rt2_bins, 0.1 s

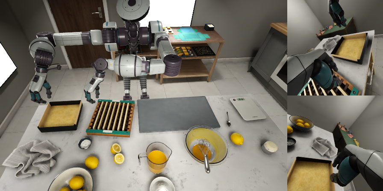R 653 -581 201, -1 -2 -100, 88 -48 0, 24, tips 21 36 153, 30 80 154, 6 80 155. L 595 -306 121, 1 1 -100, -77 63 0, 24, tips 22 -36 153, 30 -80 155, 6 -80 154. Base. Camera 1417 -45 913, -72 7 -70, 10 100 0

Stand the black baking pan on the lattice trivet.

0 128 126 126 127 128 142 203 128 128 128 128 128 128 128 128 128 130 124 128 128 128 121 203 128 128 128 128 128 128 128 128 128 128 128 128
